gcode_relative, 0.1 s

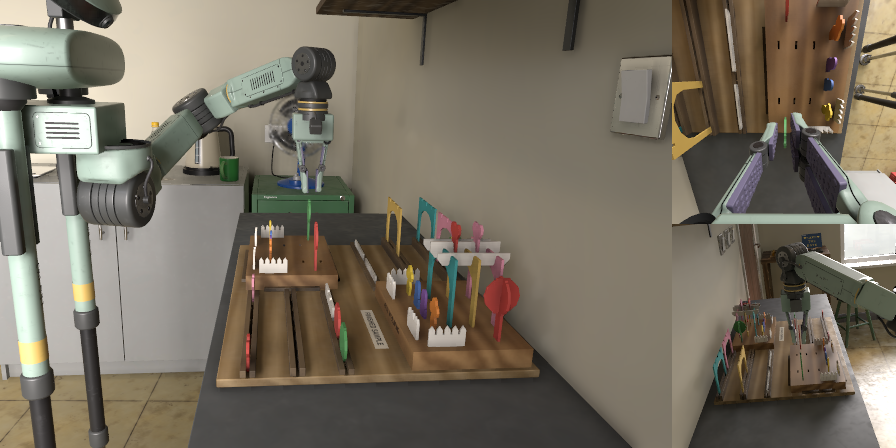R 606 84 176, 1 0 -100, -100 1 -1, 16. Base. Camera 501 -1075 386, 13 96 -25, 99 -13 3

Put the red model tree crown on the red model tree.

G91 G1 X0.4 Y-25.8 Z-1.2
